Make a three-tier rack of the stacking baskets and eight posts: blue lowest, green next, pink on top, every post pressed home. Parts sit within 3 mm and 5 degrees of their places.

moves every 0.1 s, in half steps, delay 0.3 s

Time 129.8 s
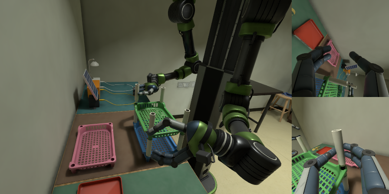C526 R493580429435503424424505565014t500483644i512514646m488515646e591557519 L509571325408535516471410532045t500531645i512469646m488469646e599568390

R502502501
R500506500501500503500
R500510500
R499510502
R501512503
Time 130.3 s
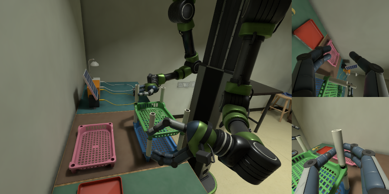C526 R493581429435503424424506565014t500483644i512514646m488515646e591557519 L509571325408535516471410532045t500531645i512469646m488469646e599568390

R501514503
R502516501
R502520501
R501524503
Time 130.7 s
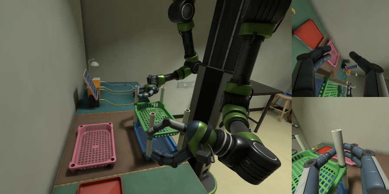C526 R493583429435503424424505565014t500483644i512514646m488515646e590557519 L509571325408535516471410532045t500531645i512469646m488469646e599568390

R501526503
R501526503
R501528503
R501528503
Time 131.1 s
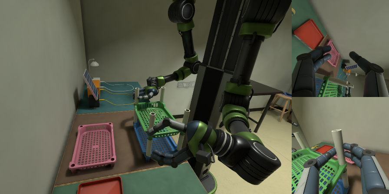C526 R493586429435503424424505565014t500483644i512514646m488515646e590558519 L509571325408535516471410532045t500531645i512469646m488469646e599568390

R501524503t500523489i500481492
R502516501
R502506501
R501498503
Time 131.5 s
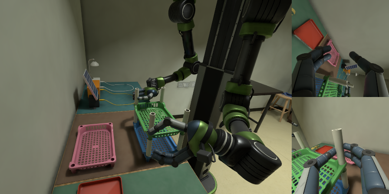C526 R493586429435501424424504565014t500483644i512514646m488515646e589558518 L510570325408535516471410532045t500531645i512469646m488469646e599568390

R501492503
R501492503
hold
hold
